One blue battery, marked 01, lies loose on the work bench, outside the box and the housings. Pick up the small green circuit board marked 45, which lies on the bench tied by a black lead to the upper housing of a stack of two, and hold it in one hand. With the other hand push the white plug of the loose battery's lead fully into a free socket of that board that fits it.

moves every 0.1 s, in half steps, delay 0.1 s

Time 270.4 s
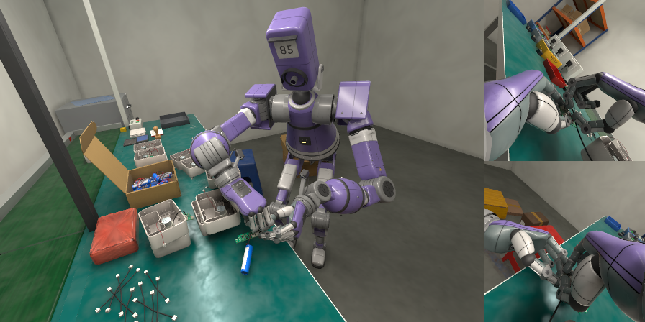C527 R501604362513599495564488424000t517537606i518559608m506543574r490540566e467577451 L503604364401503486486500599008t514457623i515423626m504445624r490460566e610628425

R502500500500498500500 L502498496502518498500
R502500500500498500500 L502500498502518498500
R500500500500498500500 L502500498504518498500
R502500500500498500500 L500500498504518498500
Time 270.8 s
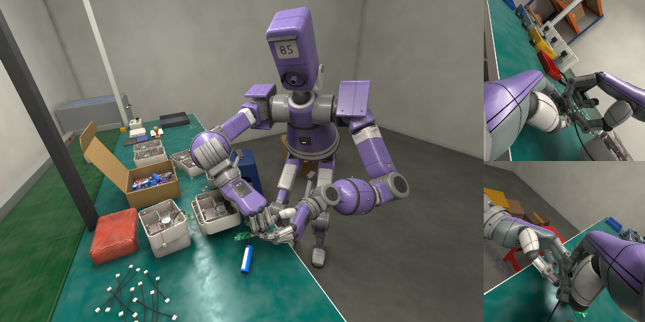C527 R502604362513599496565488425000t517537606i518559608m506543574r490540566e468577451 L503604364400505499499499600008t514457623i515423626m504445624r490460566e616622419

R502500500500498500500t501499500 L500500496504518500500
R502500500500498500500 L500500496502518500500
R500500500500498500500 L502498496502516498500
R500500502498498500500 L502498498504518498500
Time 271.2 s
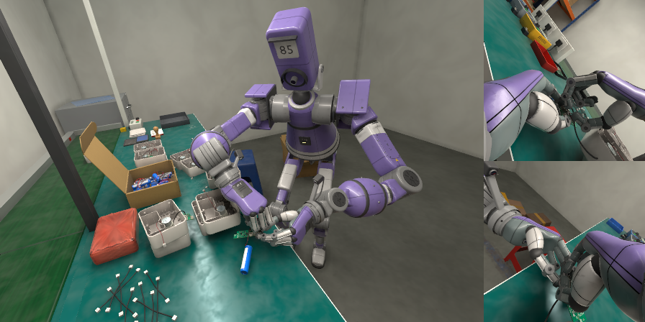C527 R502604362513599496566488426000t518536606i518559608m506543574r490540566e468577450 L503604364401505512512496599008t514457623i515423626m504445624r490460566e620614413

R500500502498498500500 L502500496504516498500
R500500500 L502500496502510498500
hold
hold
